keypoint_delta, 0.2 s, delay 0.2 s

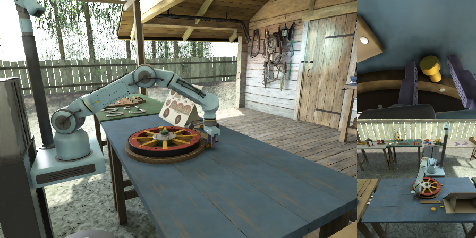R 144 387 1010, 0 100 0, 25 0 -97, 39. Base. Camera 413, -1 25 97, 100 3 0

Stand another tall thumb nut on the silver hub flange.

R500503500509499463490499537 B500500500
